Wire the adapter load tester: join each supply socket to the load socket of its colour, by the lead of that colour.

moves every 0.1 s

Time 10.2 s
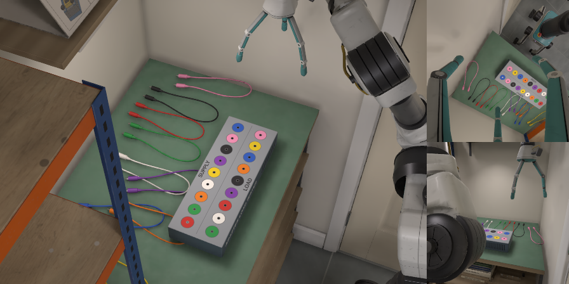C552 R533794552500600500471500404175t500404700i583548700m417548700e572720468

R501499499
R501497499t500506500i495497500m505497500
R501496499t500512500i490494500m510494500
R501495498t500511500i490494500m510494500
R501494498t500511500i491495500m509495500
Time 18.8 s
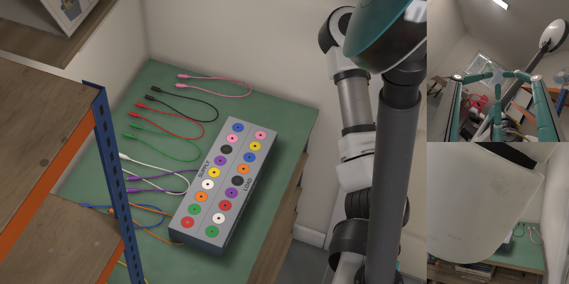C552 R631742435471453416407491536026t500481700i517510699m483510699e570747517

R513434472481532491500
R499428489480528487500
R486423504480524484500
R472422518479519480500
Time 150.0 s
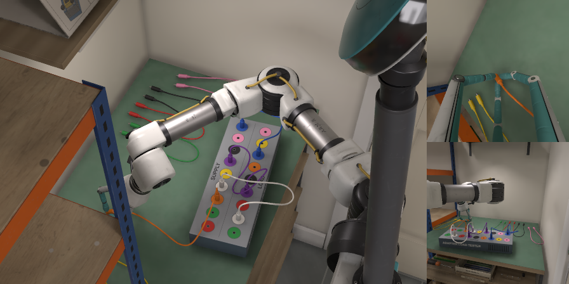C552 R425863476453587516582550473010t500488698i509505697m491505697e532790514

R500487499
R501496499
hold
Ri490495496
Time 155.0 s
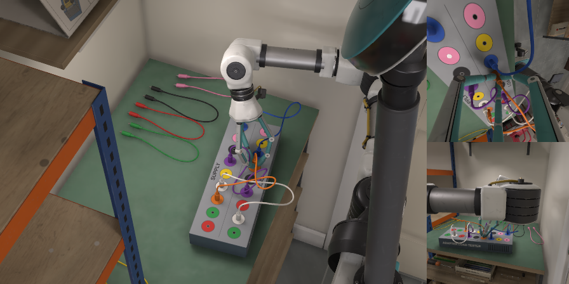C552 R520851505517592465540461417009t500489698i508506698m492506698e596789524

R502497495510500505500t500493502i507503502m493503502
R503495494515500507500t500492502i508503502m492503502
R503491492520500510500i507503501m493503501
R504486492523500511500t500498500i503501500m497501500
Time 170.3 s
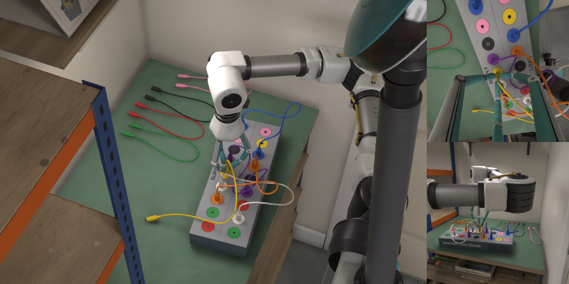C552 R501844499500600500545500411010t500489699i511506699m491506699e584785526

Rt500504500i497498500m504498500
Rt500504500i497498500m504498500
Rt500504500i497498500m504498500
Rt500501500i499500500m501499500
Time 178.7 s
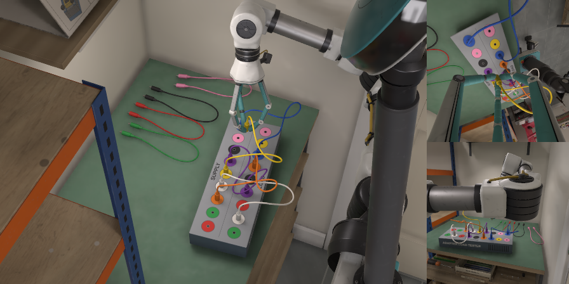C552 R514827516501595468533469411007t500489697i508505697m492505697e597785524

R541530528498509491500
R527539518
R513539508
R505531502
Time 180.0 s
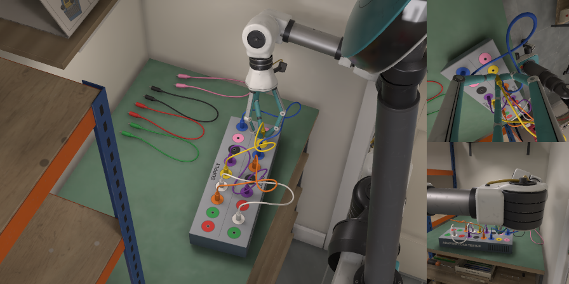C552 R526844525506594466524465409007t500489697i508505697m492505697e606788522

R500507498502500501500
R500514498503500502500
R500518498
R501515498
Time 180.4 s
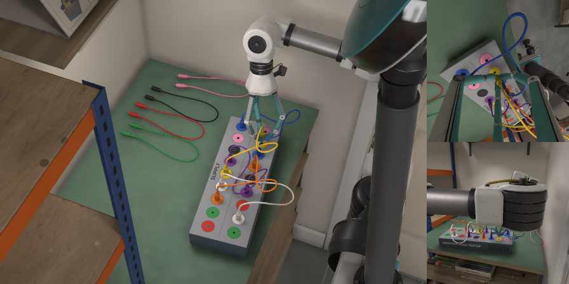C552 R526848525504595468524468408007t500489697i508505697m492505697e608788522

R500512499
R500509500
R500507500
hold
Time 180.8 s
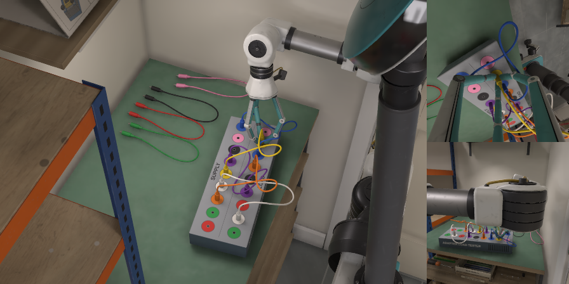C552 R526851525504595468524468408007t500489697i508506697m492505697e608788521

R500504499
hold
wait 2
R501501499t500513496i484489493m517489493
R501500499t500510497i487491495m514491495
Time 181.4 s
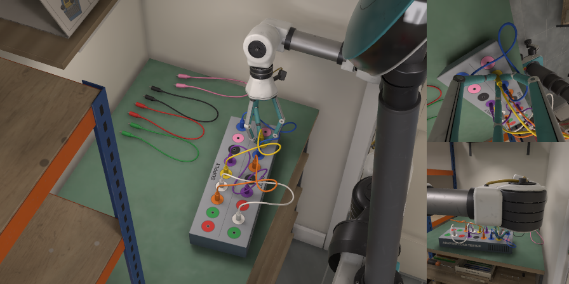C552 R525851525504595468524468408007t500490697i507506697m492506697e608788521

R501499498502500500500t500506499i492493497m509494497
R501499497505500500500t500498501i502499501m499499500
R501498496509500501500t500492502i508503502m493503502
R501496495513500502500t500492502i509504502m492504502
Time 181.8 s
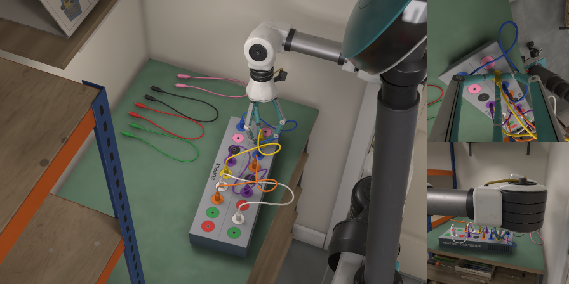C552 R525851525504597474524474406018t500484699i513508698m487507699e609788521

R501490494517500503500t500494501m493504501
R502485493520500503500m497501501
R501482493518500502500i501500500
R501481494513500501500t500501500m501500500
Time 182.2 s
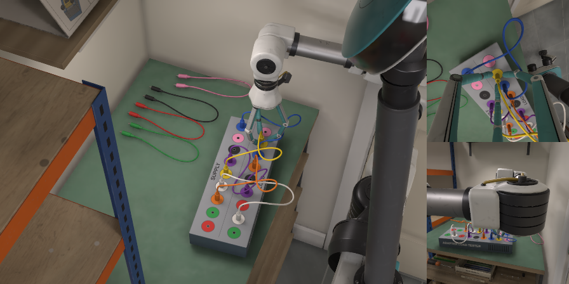C552 R526847525500600496525496403027t500480699i517510699m483510700e613787520

R500486496
R500492497503499500500
hold
hold
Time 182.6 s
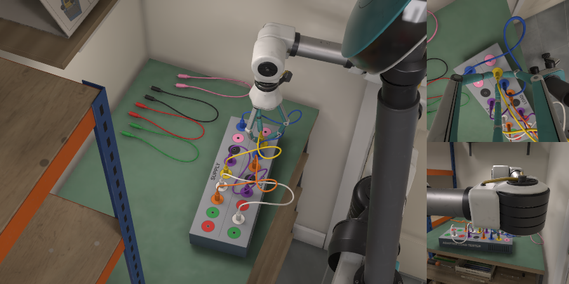C552 R526845524500600500525500403026t500481699i517510699m484510700e613786519

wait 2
R500498498t500501500i499500500m502499500
R498497498t500505500i496498500m504497500
Rm504497500
R499497498t500505500i496498500m505497500
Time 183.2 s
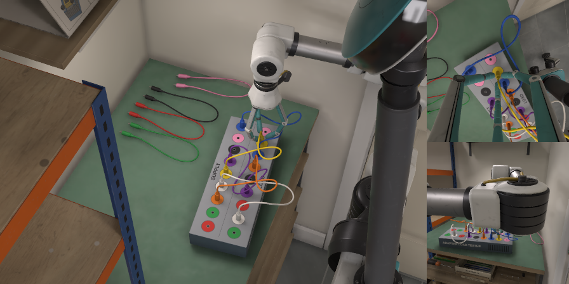C552 R525844524500600500526500403017t500486699i513508699m488507700e612786520

Rt500505500i496498500m505497500
Rt500505500i496498500m505497500
Rt500505500i496498500m505497500
Rt500505500i496498500m505497500
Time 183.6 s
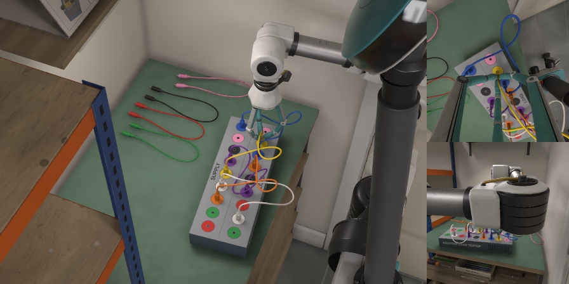C552 R525844524500600500526500403006t500491699i509506699m493504700e612786520

Rt500501500i497498500m501500499
Rt500502499i499499499m503498498
Rt500507497i493496497m509494496
Rt500509497i490494496m513492496
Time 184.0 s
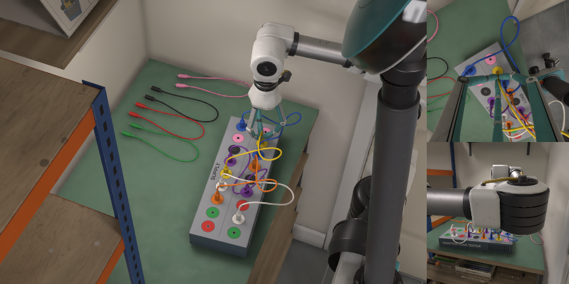C552 R525844524500600500526500403003t500493699i508505699m494504700e612786520

hold
R501499499
R501502501m511493495
R502504503
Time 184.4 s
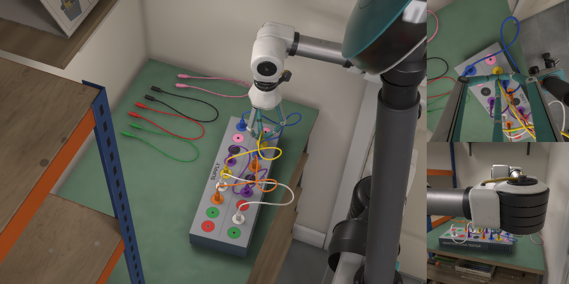C552 R525844524500600500526500403002t500493699i507505699m494504700e613786520

R502508504
R502512503t500510496i489493495m513492494
R501516502t500511496i487492495m515491494
R501518501m515491494
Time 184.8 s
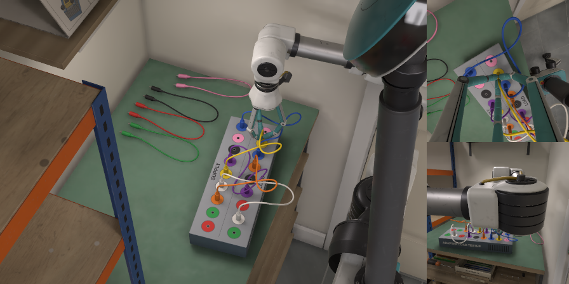C552 R525846525500600500526500403002t500494699i508505699m495504699e613786519

R501515500t500511496
hold
Ri486492495
hold
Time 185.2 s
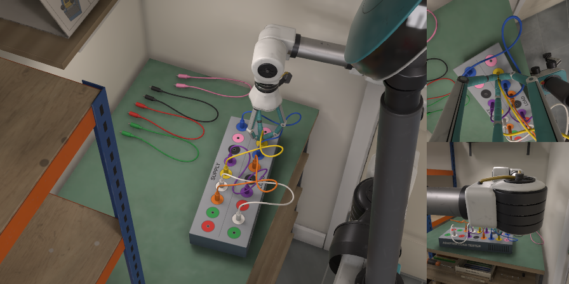C552 R525846525499600500525500403002t500494699i508505698m495503698e613786519

hold
R501505501t500509497i488493496m512492496
R501496501t500500499i496498499m503498499
R501486501t500491501i506503501m492504501
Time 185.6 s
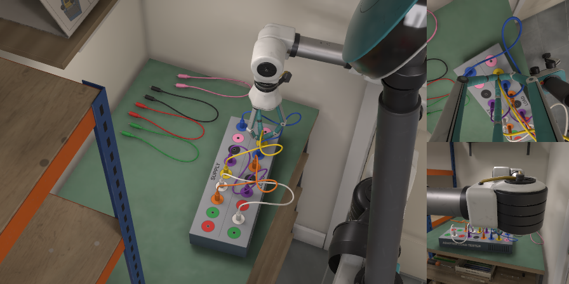C552 R525846525500600500526500403004t500493698i508505699m494504699e613787519

R501474501t500487501i509505501m489506501
R497458500t500489501i509504501m489505501
R490447499t500496500m495503500
R471448502500499501500i501500500e461494513
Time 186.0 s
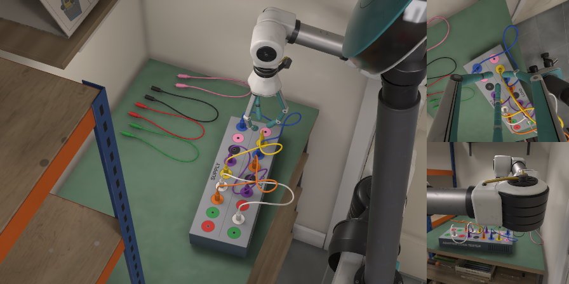C552 R523832527500600500525500403027t500481699i517510700m483510700e610786521

R451457506500496501500m501500500
R435474510501491502500e437488514
R427488511502485503500e435488510
R425496512504480504500
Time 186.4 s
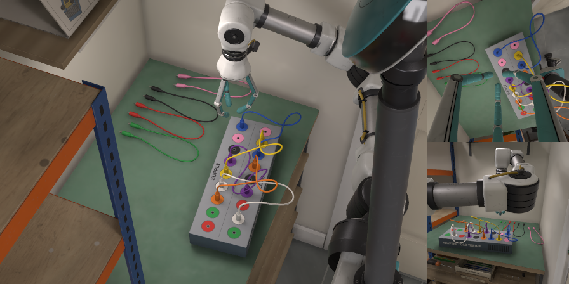C552 R501824530498600500537501407026t500481699i517510700m483510700e589782525

R424498512504477505500
R424498512505476506500
R424499512505475506500
R425502512506474506500
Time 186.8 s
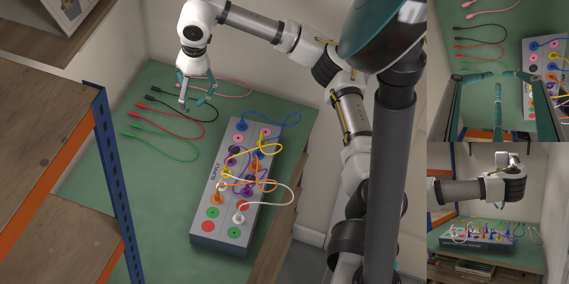C552 R474823535491600503562508422026t500481699i517510700m483510700e567780525

R426508512506473506500
R431522512507474506500
R437536511507475506500
R447551509507478505500
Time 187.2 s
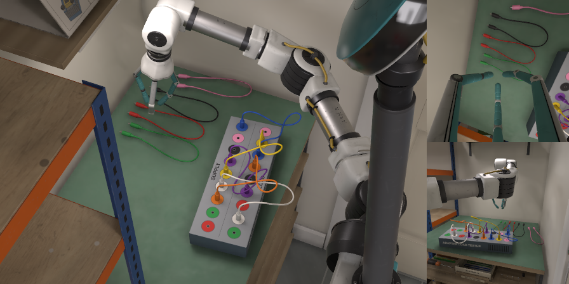C552 R449832539484599506582517446026t500481699i517510700m483510700e548780521

R455559507507480504500
R463560506505485504500
R469555505504490503500e477521490
R476543504
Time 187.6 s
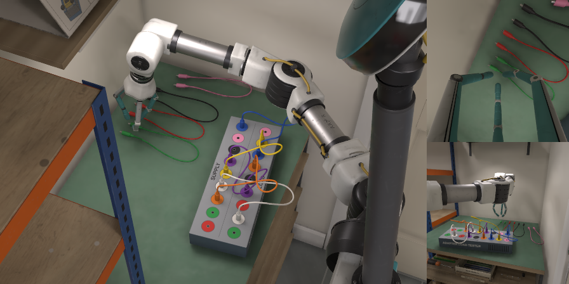C552 R435852542480598508590522462026t500481699i517510700m483510700e539788518

R483531502
R490517500
hold
hold
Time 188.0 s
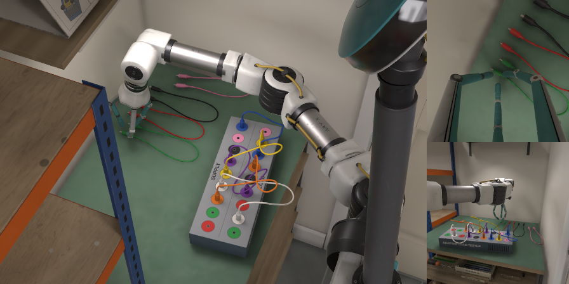C552 R432858543479597509590522462026t500481699i517510700m483510700e534791516

hold
hold
hold
R500511500500498500500
R500523501500496500500
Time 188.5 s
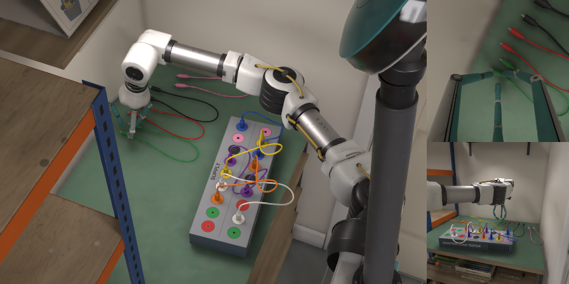C552 R432860543479597509590523463026t500481699i517510700m483510700e534791516

R499528501500496500500
R499522500
R498510500
R498508500501500501500
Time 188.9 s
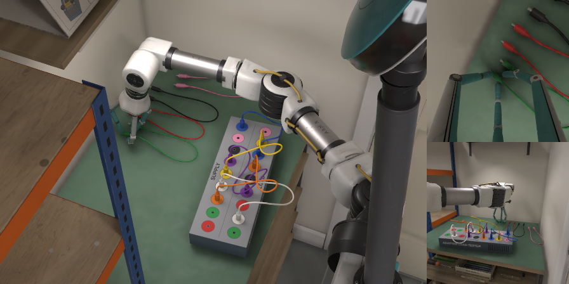C552 R430866543478597508591523466026t500481699i517510700m483510700e534795515

hold
R500505501501500502500t500499501
R501505500501500503500t500498502
R501505500502500504500t500499502i497499500m502498500
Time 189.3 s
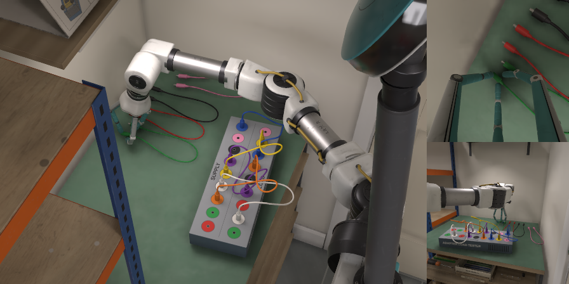C552 R430866544474596509590527466025t500481699i517509700m484510700e535795516

R500505501502500505500t500501500i496498499m504497499
R499506501503500507500t500507498i491495497m509495497
R499505501504501510500t500506498
R500504500505501511500m505497498
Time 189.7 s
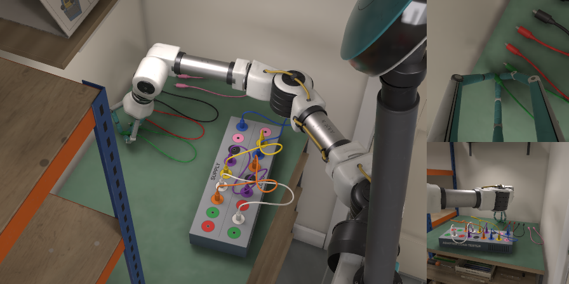C552 R428867544465593513587538467013t500485698i510506697m489507698e541797518

R501503500504500511500
R500502500504500509500
R500499499503500507500t500503499i495497498m504496498
R501494499502500505500t500506499i493496498m507496498
